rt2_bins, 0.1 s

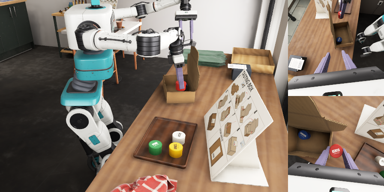R 482 -169 131, 17 -1 -99, -5 -100 1, 52. L 579 192 266, -2 -50 -87, -100 4 0, 50. Base. Camera 224 -1336 685, 5 88 -47, 100 -7 -1

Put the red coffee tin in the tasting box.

0 139 146 127 128 128 128 172 128 128 128 128 128 128 156 128 128 128
